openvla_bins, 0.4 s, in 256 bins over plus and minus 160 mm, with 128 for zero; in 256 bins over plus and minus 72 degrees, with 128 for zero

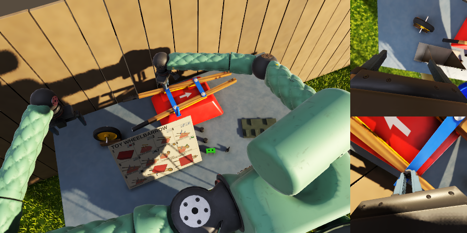R -53 -179 1427, 8 50 86, -33 83 -45, 15. L -450 47 1052, 8 50 86, 93 -34 11, 110. Base. Camera 1303, -8 -50 -87

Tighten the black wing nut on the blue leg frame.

129 128 128 135 171 203 1 128 128 128 128 128 128 255 128 128 128
